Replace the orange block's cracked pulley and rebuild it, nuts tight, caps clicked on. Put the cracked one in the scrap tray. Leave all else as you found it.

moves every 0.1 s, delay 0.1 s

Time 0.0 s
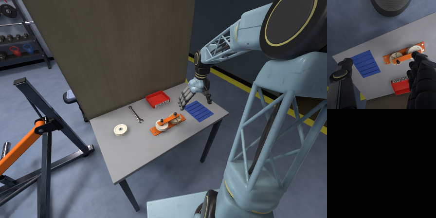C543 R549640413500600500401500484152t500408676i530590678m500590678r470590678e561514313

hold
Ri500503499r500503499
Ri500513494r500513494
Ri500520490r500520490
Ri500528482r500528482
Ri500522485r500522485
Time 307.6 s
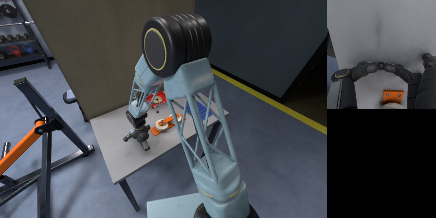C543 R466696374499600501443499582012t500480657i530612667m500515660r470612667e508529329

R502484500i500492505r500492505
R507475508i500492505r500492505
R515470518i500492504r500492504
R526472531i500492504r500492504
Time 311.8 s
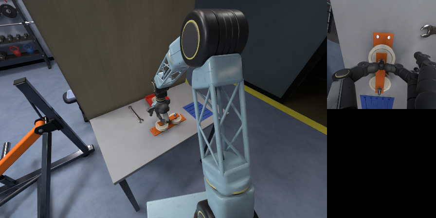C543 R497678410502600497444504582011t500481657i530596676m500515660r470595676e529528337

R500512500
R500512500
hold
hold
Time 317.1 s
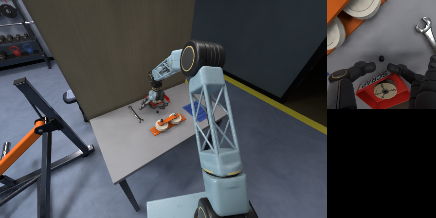C543 R488686449500600500400500510026t500474658i530625657m500524660r470625657e534552365

hold
R500508500
R499515500
R499520500
R499518499
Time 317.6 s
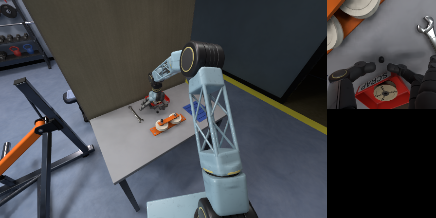C543 R488689449500600500400500510026t500474658i530625657m500524660r470625657e533554366

R500516499
R500513500
R500508500
hold
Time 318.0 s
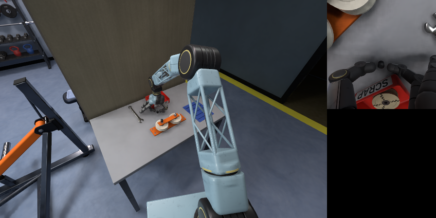C543 R488696449500600500401500510026t500474658i530625657m500524660r470625657e532557368

hold
Rt500502500m500499500
Rt500505500m500495500
hold
Rt500504500m500495500
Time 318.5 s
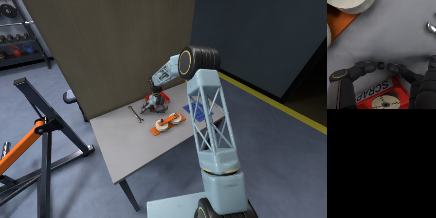C543 R488696449500600500401500510024t500476658i530625657m500523660r470625657e532557368

Rt500503500m500495500
Rt500503500m500495500
Rt500498500m500499500
Rt500501499i500498502m500496498r500497502
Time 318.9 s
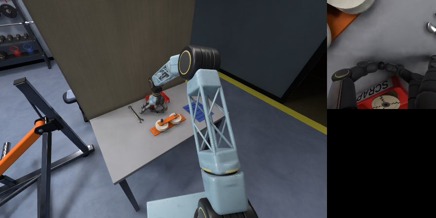C543 R488696449500600500401500510016t500479658i530625657m500518660r470625657e532557368

Rt500504497i500493506m500492495r500493506
Rt500506496m500490494r500493506
Ri500492506r500492506
Rt500507497i500492506m500490496r500492506
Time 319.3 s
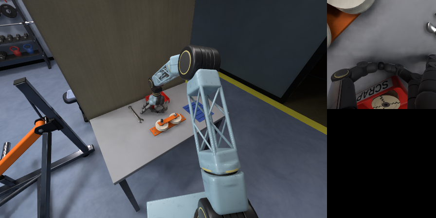C543 R488696449500600500400500510013t500479657i530620661m500516659r470620661e532557368

Ri500492506r500492506
Ri500492505r500492505
Ri500492505r500492505
R501500500i500492505r500492505
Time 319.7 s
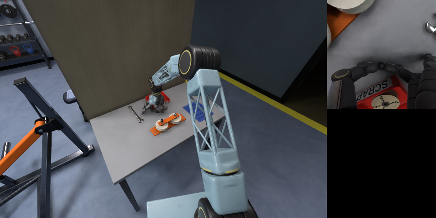C543 R487696449499600500400499510012t500480657i530614666m500515659r470614665e533557368

R501494500i500492505r500492505
R501485499
R503471498500502498500i500492505r500492505
R507461495500505499500i500492505r500492504
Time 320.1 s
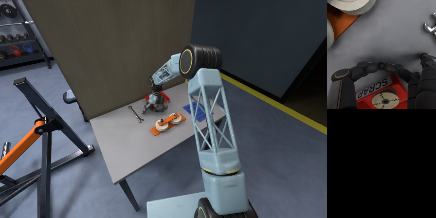C543 R488693449499600500401499510012t500480657i530606671m500516659r470606670e533556367

R519460487500514500500i500492504r500491504
R532465478500523500500i500495502r500493504
R542474472500530500500
R547482468499534500500i500497501
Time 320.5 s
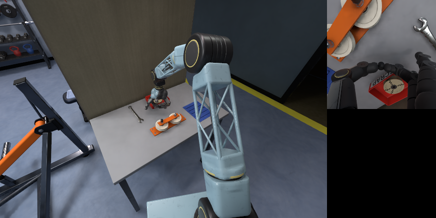C543 R495678444500600501404499528012t500480657i530597675m500516659r470597675e536544357

R548488467499535500500
R545488469499534499500
R536490475499527499500
R525494483499519500500
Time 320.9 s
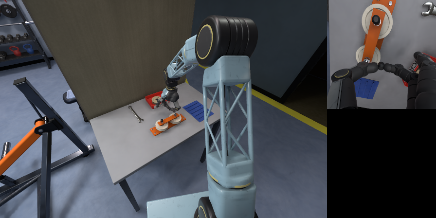C543 R514672431500600501428499570012t500480657i530595676m500516659r470595677e540531344

R515497491499510500500
R507498495499505499500
R503499498499502499500
hold
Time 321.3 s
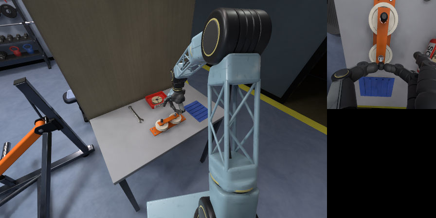C543 R521670426500600500443500582012t500480657i530594676m500516659r470595677e542528339

R501500500500500500500
hold
hold
hold
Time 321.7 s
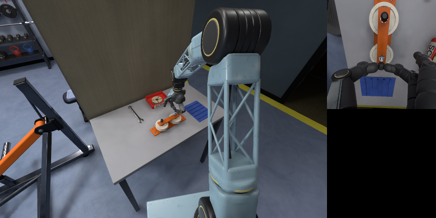C543 R522670426500600500444500583012t500480657i530594676m500516659r470595677e542528339

hold
R499507501
R499514501
R499516501
R500512500
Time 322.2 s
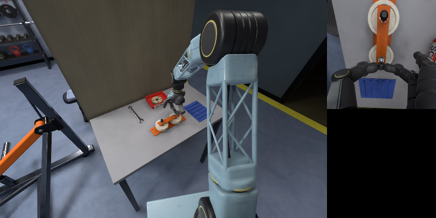C543 R521674426500600500443500582012t500480657i530594676m500516659r470595677e541529341

R500509499
R500507500
R500504500
hold
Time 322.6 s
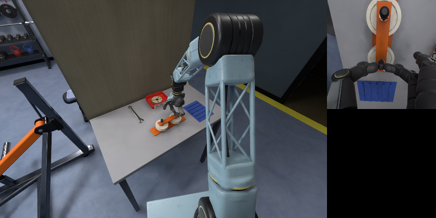C543 R521677426500600500443500582012t500480657i530594676m500516659r470595677e541531343

hold
hold
hold
Rt500511494i500504498m500483490r500503498
Rt500517490m500473482
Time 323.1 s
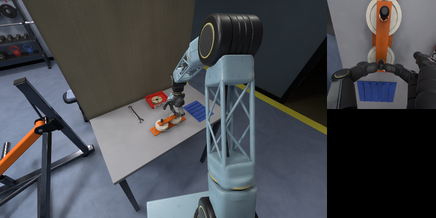C543 R521678426500600500443500582012t500480657i530594676m500515659r470595677e541531343

Rt500519489i500502499m500472481r500501499
Ri500499500m500471480r500499500
Ri500498501
Ri500498501m500470480r500499501
R500500500r500499501
R500504500
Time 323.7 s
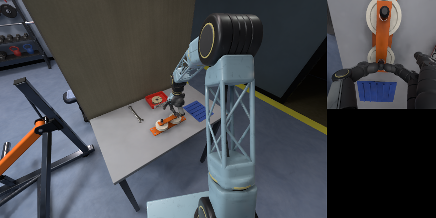C543 R521677426500600500443500582011t500481656i530596676m500515659r470596676e541531343

R500508500
R500510500
R500512500
hold
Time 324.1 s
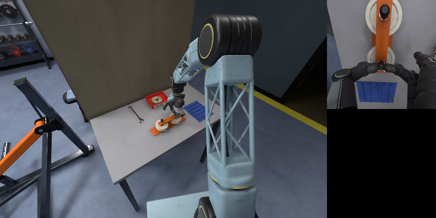C543 R521679427500600500443500582011t500481656i530595676m500515659r470595676e541531344

hold
hold
R500507499
R500503499
R500499499
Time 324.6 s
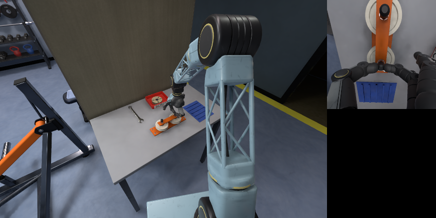C543 R521679427500600501443499582011t500480656i530595676m500515658r470595676e541531344

R500496499
R500496500
hold
hold
R500499500
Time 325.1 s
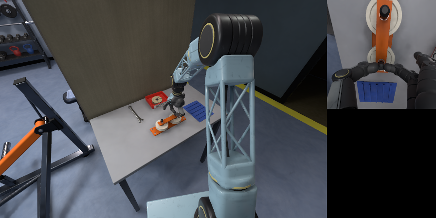C543 R521678426500600500443500582011t500481657i530595676m500515660r470595676e541531343

R500500500
R500501500
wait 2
Rt500510495m500483490
Rt500500501m500499500
Rt500499500m500500501
Rm500501500
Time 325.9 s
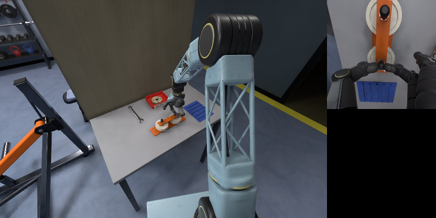C543 R521678427500600500443500582013t500480658i530595676m500516660r470595676e541531344

Rt500499499
Rm500500499
Rt500495499i500502499m500504499r500502499
Rt500492500i500515492m500509499r500515491
Rt500491501i500517491m500510500r500519489
Rt500496501i500516490m500505500r500520488
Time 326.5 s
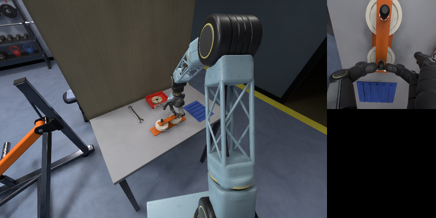C543 R521678426500600500443500582021t500475657i530598674m500520660r470598675e541531344

Rt500500501i500515489r500517488
Ri500513490m500499500r500511491
Ri500509493r500507494
Rt500501500i500506496
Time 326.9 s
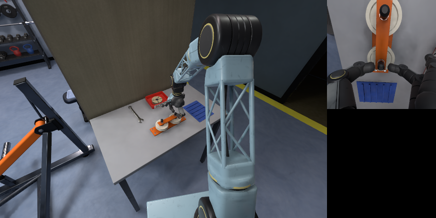C543 R521678426500600500443500582030t500472657i530619661m500526660r470620661e541531344

Rr500502498
Rt500501500r500501499
hold
R500495500
R500486500
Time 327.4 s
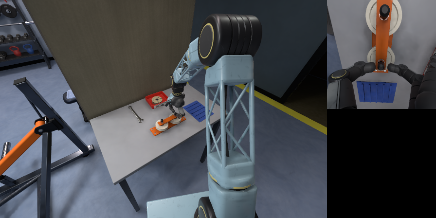C543 R521678426500600500443500582029t500473658i530625657m500525660r470624657e541531344

R503475499t500496500m500504500
R508468497t500492500m500507500
R519466494t500489502m500510502
R534467489t500488508m500512508
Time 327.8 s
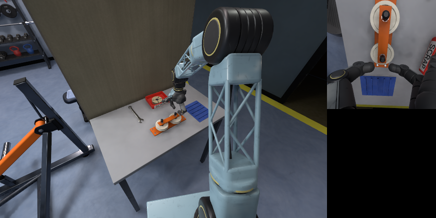C543 R524668426500600500443500582037t500469658i530625657m500529660r470624657e542527339

R545469486t500489511m500512512
R548470485t500489514m500511514
R547470485t500493510
R547470485
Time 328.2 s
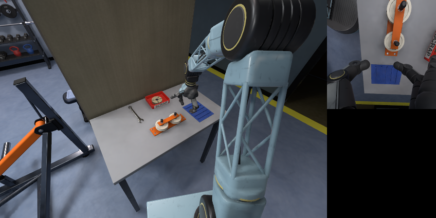C543 R541655420500600501443499582066t500455670i530625657m500545674r470624657e549520327

R543473486
R534478489
R522486493
R510493497t500500499
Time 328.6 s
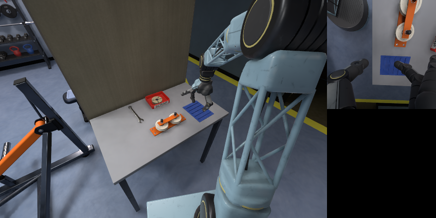C543 R556646416500600501443499582070t500452675i530625657m500546676r470624657e554516317

hold
hold
hold
hold
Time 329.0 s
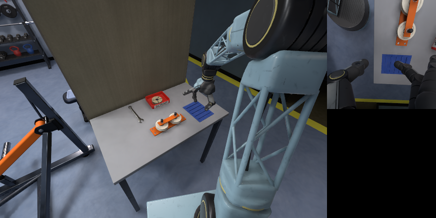C543 R559644415500600500443500582070t500452674i530625657m500546676r470624657e554515316

hold
hold
hold
hold
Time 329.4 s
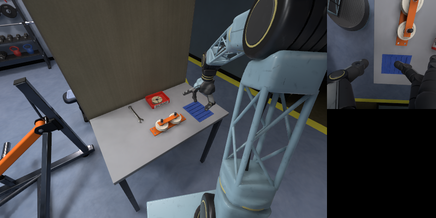C543 R559644415500600500443500582070t500452674i530625657m500546676r470624657e554515316

hold
hold
hold
hold
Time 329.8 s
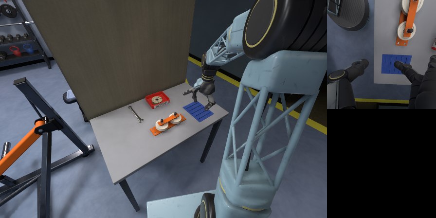C543 R559644415500600500443500582070t500452674i530625657m500546676r470624657e554515316

done
